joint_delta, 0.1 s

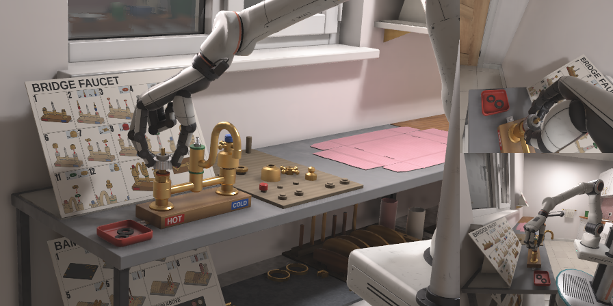R joints -36 15 102 21 38 -58, 512 435 137, -1 1 -100, 45 89 0, 30, tips 22 39 177, 34 90 179, 9 90 178, -14 61 80, -31 59 72. Torso joints 407. Base. Camera -927 921 559, 88 -39 -26, -39 -92 4

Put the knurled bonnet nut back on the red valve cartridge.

R501502504506494496485t502514497i498491498m500495498r500500500l501500500 B500500500
